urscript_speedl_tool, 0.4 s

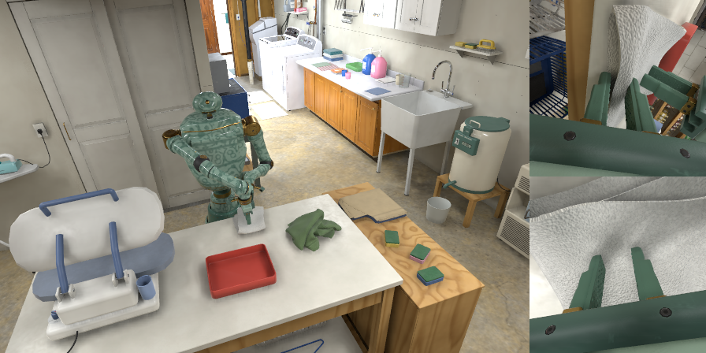R -179 1131 1455, 2 100 1, -25 0 97, 30. L -172 1144 1575, 7 48 -87, 13 -87 -47, 17. Base. Camera 1162, -4 51 86, 100 8 0

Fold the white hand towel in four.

speedl(in_tool([0.000, 0.000, 0.000, 0.00, 0.00, 0.00]), a=5) # right
rq_move(185) # right
speedl(in_tool([-0.004, 0.017, -0.016, 0.02, 0.00, -0.02]), a=5) # left
rq_move(234) # left
set_base([0.000, 0.000, 0.000])
